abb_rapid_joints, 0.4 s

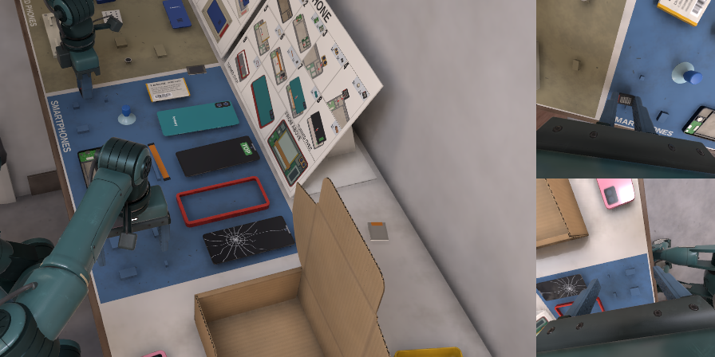R joints 145 66 -123 125 -63 94 -36, 330 -275 133, 0 -1 -100, -100 0 0, 92. L joints 120 63 -115 129 -78 83 -112, 346 242 34, -1 -1 -100, 10 -99 1, 25. Torso joints 248. Base. Camera 210 -1015 1151, 28 60 -75, 94 -35 8
T_ROB_R: MoveAbsJ [144.8,65.7,-122.8,125.2,-63.0,94.2,-35.8], vmax, fine, tool0;
T_ROB_R: g_MoveTo 91.9;
T_ROB_L: MoveAbsJ [119.5,63.2,-115.0,128.6,-78.2,83.3,-112.2], vmax, fine, tool0;
T_ROB_L: g_MoveTo 25.2;
Set_torso [247.9];
Set_base [0.0,0.0,0.0];

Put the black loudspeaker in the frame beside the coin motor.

T_ROB_R: MoveAbsJ [144.8,65.7,-122.8,125.2,-62.9,94.2,-35.8], vmax, fine, tool0;
T_ROB_L: MoveAbsJ [120.1,44.2,-108.9,123.9,-70.3,80.8,-102.4], vmax, fine, tool0;
T_ROB_L: g_MoveTo 22.0;
